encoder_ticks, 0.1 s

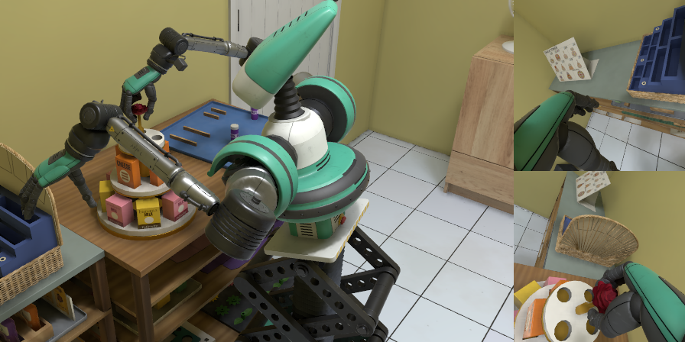R joints 116 29 -74 100 91 -73 21, 496 51 1067, 4 2 -100, 59 81 4, 16, tips 16 31 123, 23 65 124, 6 59 123, -10 43 56, -22 42 51. L joints 73 123 -32 121 95 -82 44, 360 491 1088, -1 0 -100, -81 -59 1, 96, tips 15 12 123, 21 -106 124, 4 -106 125, -13 -107 122, -28 -104 102. Torso joints 165. Base. Camera -412 1175 1753, 38 -77 -52, -89 -45 2
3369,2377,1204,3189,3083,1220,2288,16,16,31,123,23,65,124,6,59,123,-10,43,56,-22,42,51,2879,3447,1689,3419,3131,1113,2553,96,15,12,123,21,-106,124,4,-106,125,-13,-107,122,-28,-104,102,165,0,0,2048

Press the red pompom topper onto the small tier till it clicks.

3359,2379,1198,3197,3073,1227,2292,0,19,56,113,21,49,119,5,51,119,-10,43,57,-22,41,52,2878,3446,1690,3418,3131,1113,2553,96,15,12,123,21,-106,124,4,-106,125,-13,-107,122,-28,-104,102,165,0,0,2048
